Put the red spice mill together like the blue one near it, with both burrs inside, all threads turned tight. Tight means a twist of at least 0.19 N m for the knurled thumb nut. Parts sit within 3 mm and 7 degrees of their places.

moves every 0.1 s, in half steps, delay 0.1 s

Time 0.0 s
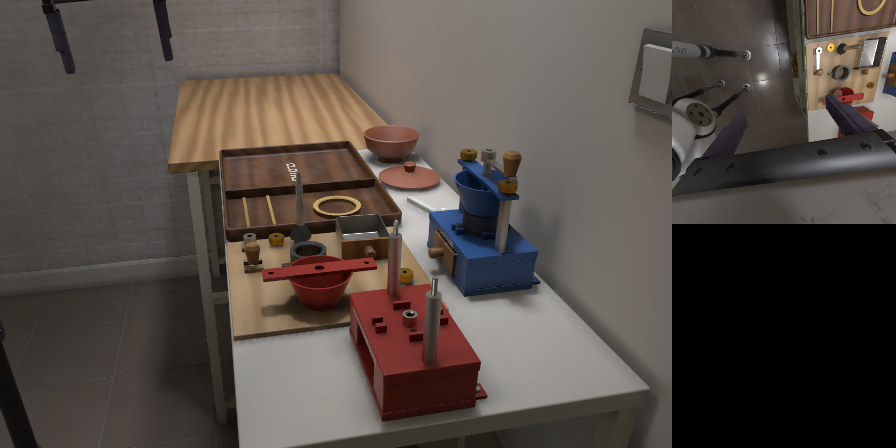C526 R431538442504600508596493528110e419517357

hold
R500494500
R500480500e500482500
R500464500e500464500
R500450500e500452500
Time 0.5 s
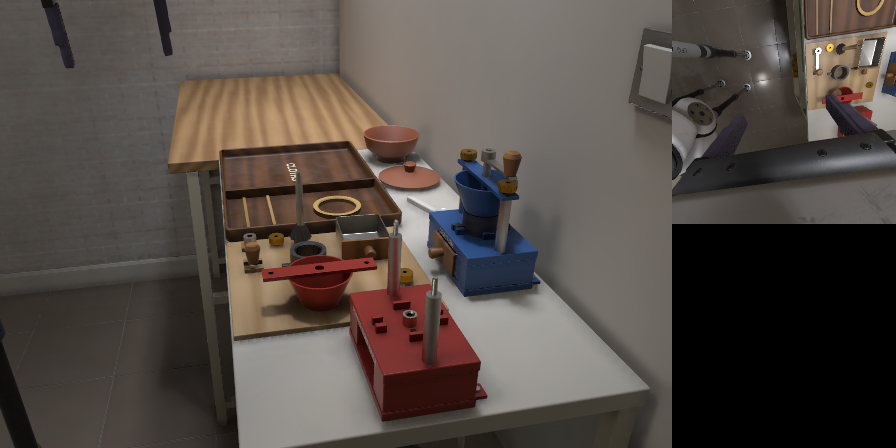C526 R431533442504600508596493528110e419513357

R500446500e500452503
R500454500e499456502
R500460500e500460500
R500470500e500464497
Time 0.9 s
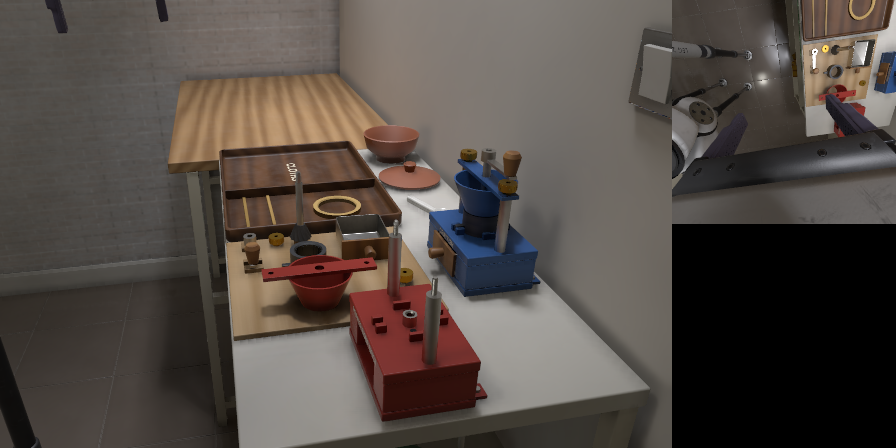C526 R431523442504600508596494528110e419504357

R500482500e501474496
hold
hold
hold
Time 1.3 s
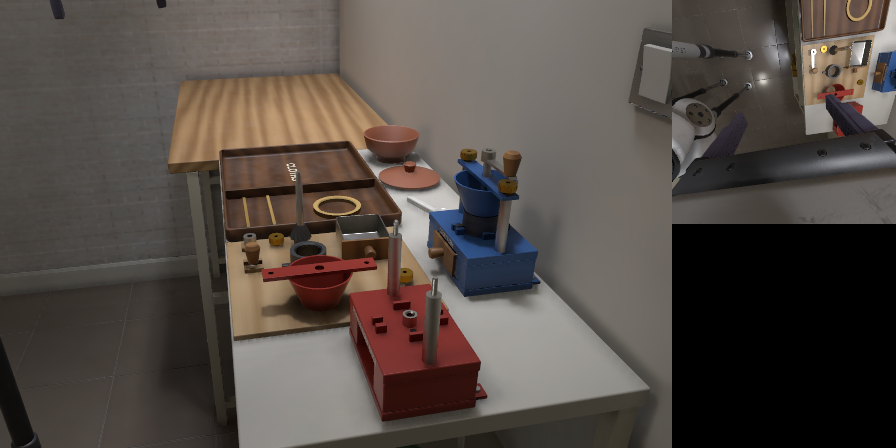C526 R431521442504600508596494528110e419501356

hold
hold
B495496500
B488489500
B484484500
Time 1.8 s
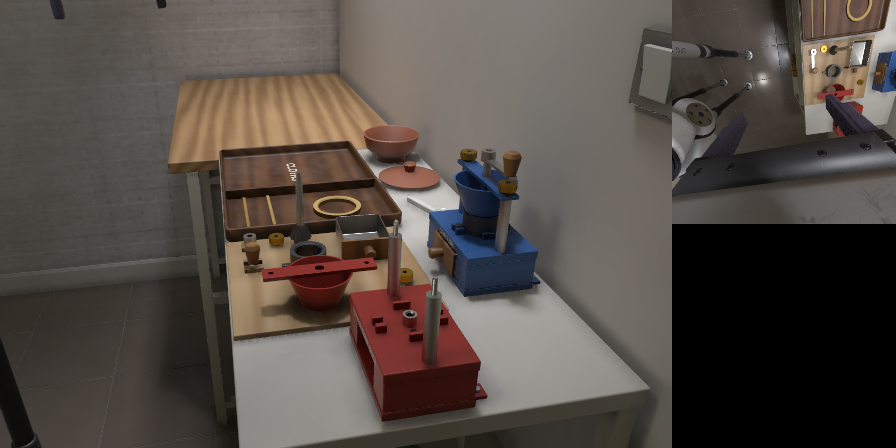C526 R431522442504600508596494528110e417501355

B487487500
hold
hold
hold
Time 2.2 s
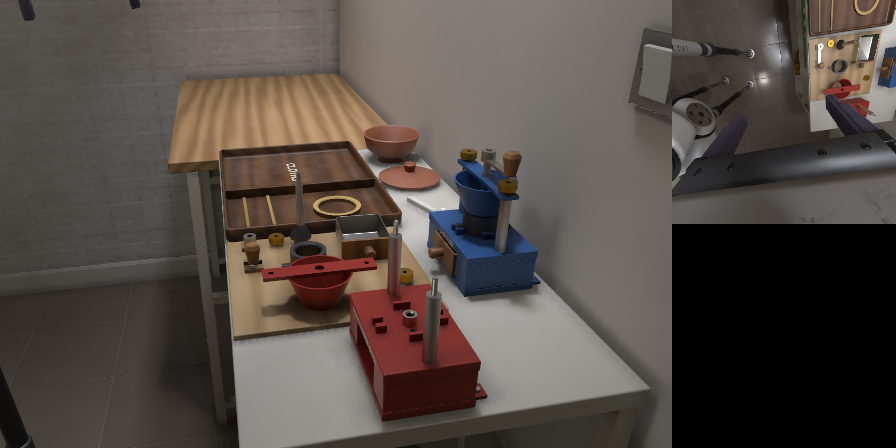C526 R425521437505600508596493528110e414501352

hold
hold
hold
hold
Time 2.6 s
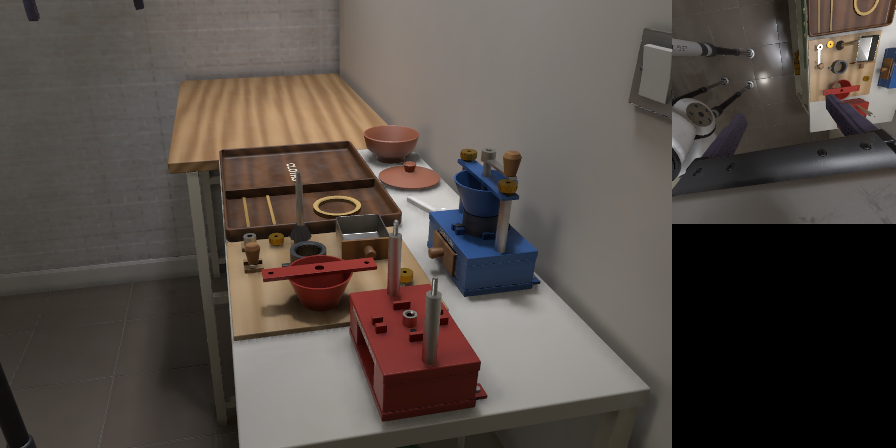C526 R426521438504600508596493528110e414501352

R513516503500512500460
R527536505500526497460
R546560508500544494460
R559578511501556493460e511514499
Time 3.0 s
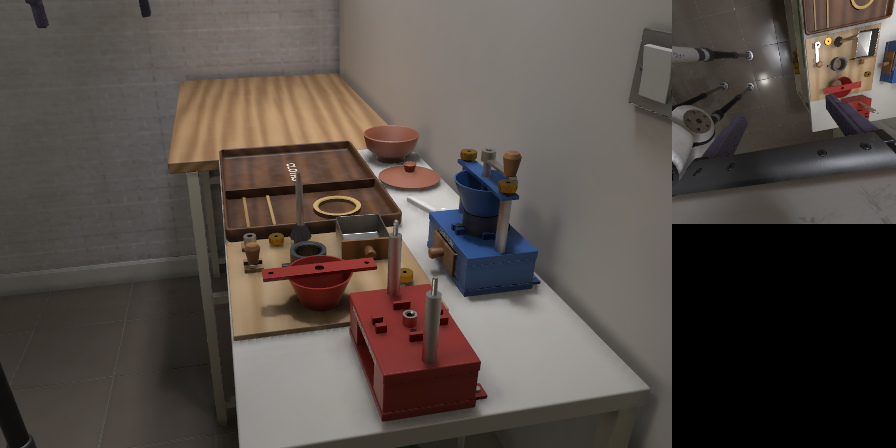C526 R429526439506600507598492517097e412500351

R565588514502564491473e541536504
R569592515505566491500e552546508
R572592515506566490500e544542507
R569592515508566488500e546546511
